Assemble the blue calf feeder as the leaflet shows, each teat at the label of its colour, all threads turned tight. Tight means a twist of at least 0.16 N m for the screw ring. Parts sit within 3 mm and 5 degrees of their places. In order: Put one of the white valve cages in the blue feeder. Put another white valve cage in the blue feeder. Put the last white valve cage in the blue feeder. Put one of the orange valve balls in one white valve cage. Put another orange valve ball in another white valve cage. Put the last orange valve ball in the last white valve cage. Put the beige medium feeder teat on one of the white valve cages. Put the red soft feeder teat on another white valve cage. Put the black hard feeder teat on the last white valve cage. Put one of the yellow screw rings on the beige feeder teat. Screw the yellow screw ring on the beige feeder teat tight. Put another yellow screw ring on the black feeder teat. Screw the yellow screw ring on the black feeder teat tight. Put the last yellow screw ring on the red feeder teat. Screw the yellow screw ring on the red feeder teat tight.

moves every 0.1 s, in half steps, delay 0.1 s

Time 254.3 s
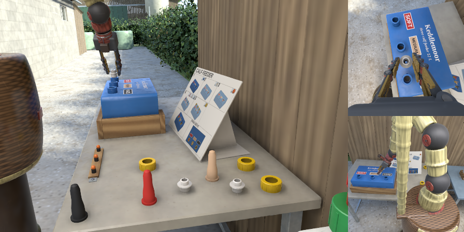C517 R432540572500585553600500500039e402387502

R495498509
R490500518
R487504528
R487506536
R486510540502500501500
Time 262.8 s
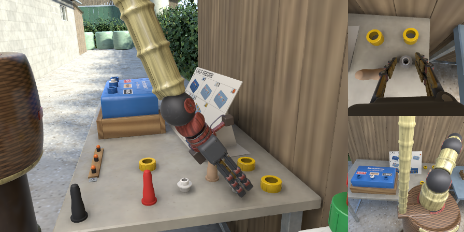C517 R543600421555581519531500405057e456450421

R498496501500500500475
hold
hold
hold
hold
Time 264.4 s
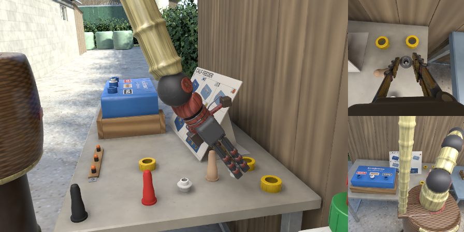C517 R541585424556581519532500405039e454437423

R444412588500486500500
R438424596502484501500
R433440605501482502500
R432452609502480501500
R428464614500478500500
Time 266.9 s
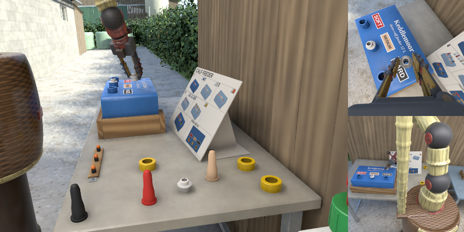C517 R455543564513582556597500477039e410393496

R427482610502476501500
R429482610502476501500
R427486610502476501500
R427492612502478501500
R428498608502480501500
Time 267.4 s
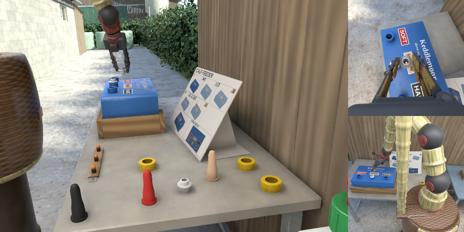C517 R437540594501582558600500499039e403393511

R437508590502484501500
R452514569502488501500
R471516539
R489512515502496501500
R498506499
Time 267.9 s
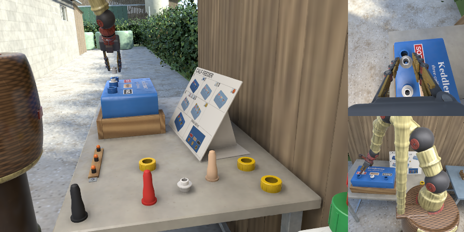C517 R424543616493582557599500511039e398400524

R499500496
hold
hold
hold
hold
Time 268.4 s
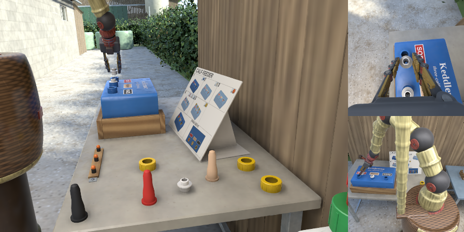C517 R423544616493581558599500512039e398401524

R499496496
R500496492
R498496491
hold
hold
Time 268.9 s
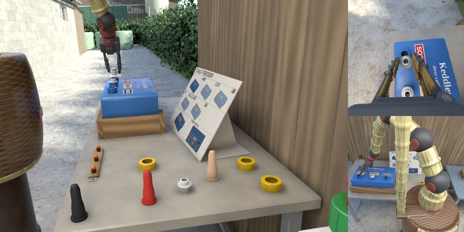C517 R424544616493581558599500512039e398401524

hold
hold
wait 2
R496498507
R492500519
R489504530
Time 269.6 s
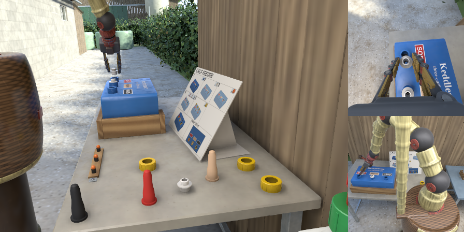C517 R423544617492581558599500512039e398401525

R488508534
R490508533
R491508524
R495504511
R498504499
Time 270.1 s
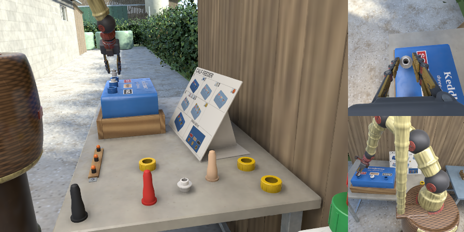C517 R421547625492581558599500513039e397405530

R499504496
R499508496
R497512497
R497514497
R497510497
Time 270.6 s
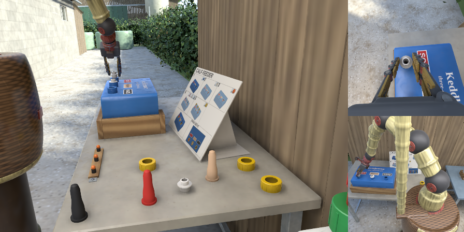C517 R421550626492581558599500512039e397408531

R499504498500500500513
R499500496
hold
hold
hold
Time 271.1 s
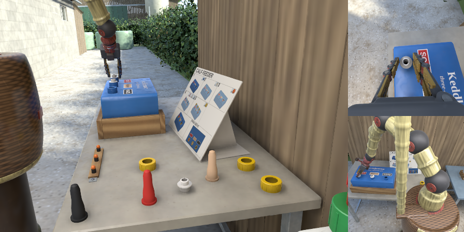C517 R421552625492581558599501512047e398409532

R497496497
hold
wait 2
R500474494500500500505
R502452486500502500500
R512430466500504500500
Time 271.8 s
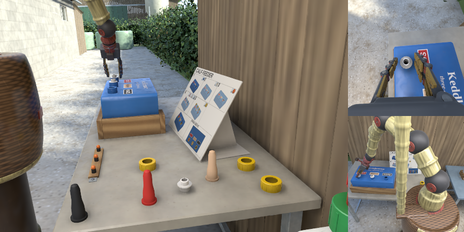C517 R421551625492581558599501512053e398408531

R521432437500508500500
R537448411500512500500
R546478389500514500500
R551504380500516500500
R551518380498518499500
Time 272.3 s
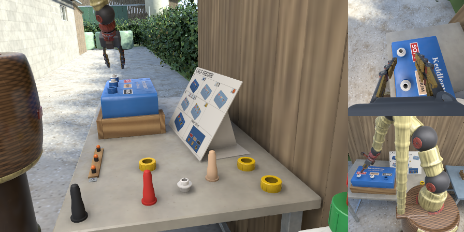C517 R429538608497581558600500504058e398394517

R548524381498518499500
R548524381498518499500
R548524381498520499500
R550524382498522499500
R549524379498522499500
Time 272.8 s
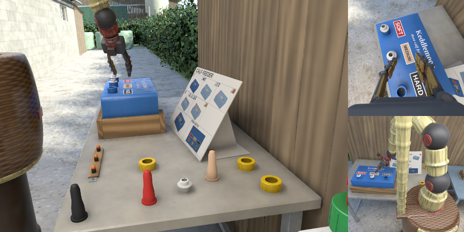C517 R442544577507581558599500488058e404394502

R551524380498524499500
R550524382500524500500
R550524382498526499500
R550524382498526499500
R552522382498528499500
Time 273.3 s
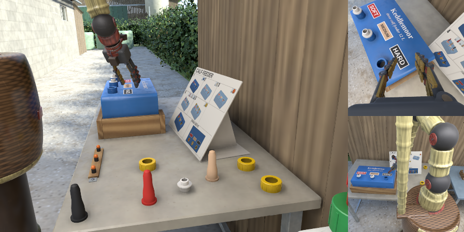C517 R455551546518582555595501467058e410397487

R551524380498528499500
R552524382498528499500
R552524382498530499500
R552524382498530499500
R551522380498530499500
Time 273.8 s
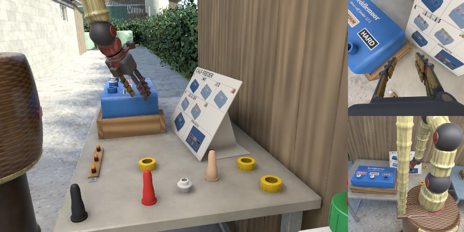C517 R468558515531582549584501445058e417401471

R551524380498530499500
R553524380496530499500
R553524380496530499500
R553522380498530499500
R553524380498528499500
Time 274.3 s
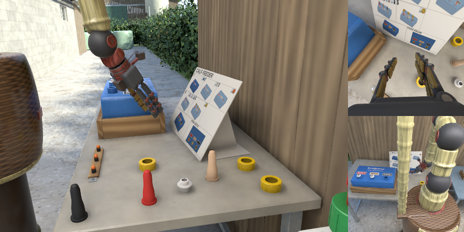C517 R481565484542582538567501426058e423407455

R553524380498528499500
R552522382498528499500
R552522382498528499500
R552524382498526499500
R552530382498524501500
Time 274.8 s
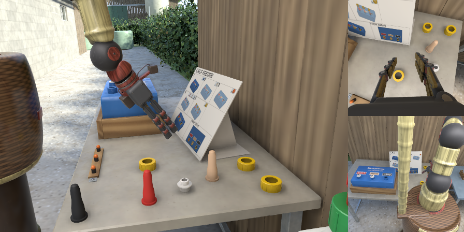C517 R494572453549582527547501412058e429415438

R551536388496524501500
R543542404496520499500
R532546428498514499500
R520542456498510499500
R510534480
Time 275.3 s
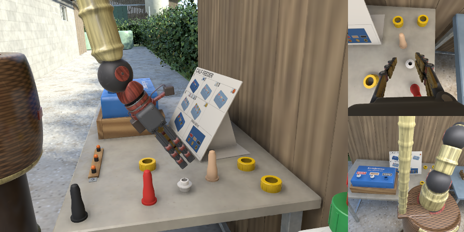C517 R505582426553583518531501405058e435426424

R504516495
R500502500
hold
hold
hold
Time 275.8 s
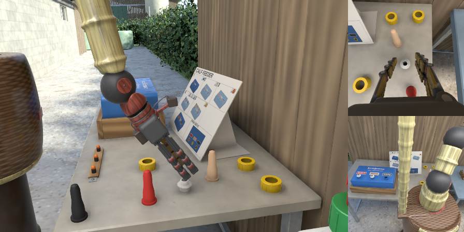C517 R507587423553583516529500404058e436431423

hold
R499498504
R498498506
hold
R497496503
hold
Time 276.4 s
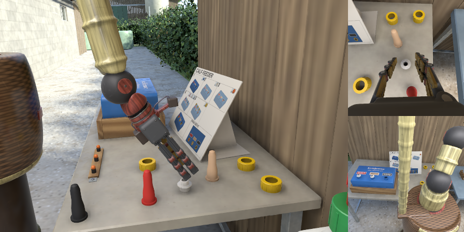C517 R507588424553583516529500404058e436432424

hold
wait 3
R498512501
R495530503
R493544504
R495544503
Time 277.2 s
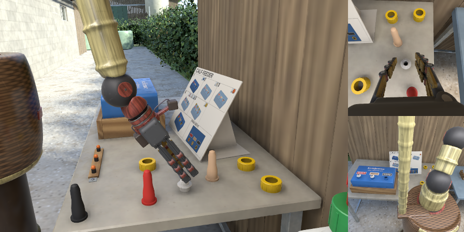C517 R507591424553583516529500404058e437435423

R495534503
R496522501
hold
R498500501
hold
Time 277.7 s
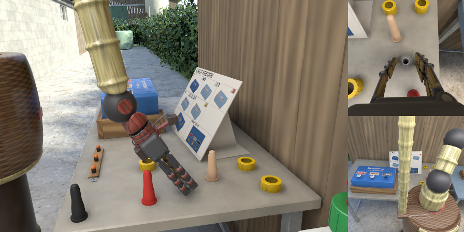C517 R506600424553583516529500404058e439442423

R498496501500500500474
hold
hold
hold
hold
hold
